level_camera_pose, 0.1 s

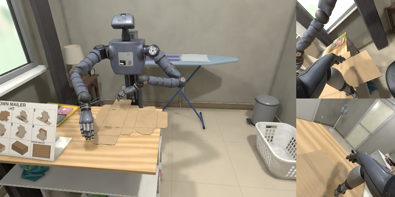R -354 688 883, 7 97 -23, 26 -24 -94, 96, tips 15 -12 123, 21 106 124, 4 106 125, -13 107 122, -28 105 102. L -193 691 1295, -24 97 -1, 97 24 6, 96, tips 15 13 123, 21 -106 124, 4 -106 125, -13 -107 122, -28 -104 102. Base. Camera 745, -2 47 88, 100 3 0
R412672471507597477526476406096t500500500i500500500m500500500r500500500l500500500 L452673574476597499597524506096t500500500i500500500m500500500r500500500l500500500 B500500500

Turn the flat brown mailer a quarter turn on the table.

R412673470506597476524475406096i500499500l499500500 L451673575476597498597524505096t500499500
